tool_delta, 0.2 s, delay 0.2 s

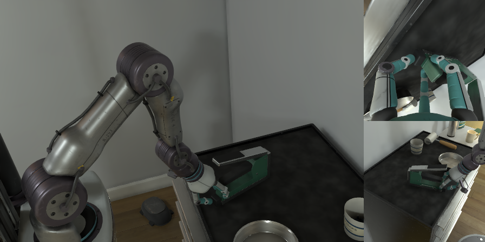R 4 799 791, 40 88 26, 75 -47 46, 33, tips 0 -27 123, 18 11 127, -19 11 127. Camera 837, -6 57 82, 99 11 0

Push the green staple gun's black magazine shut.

R501500500500500500523t500493501i511506496m490506496
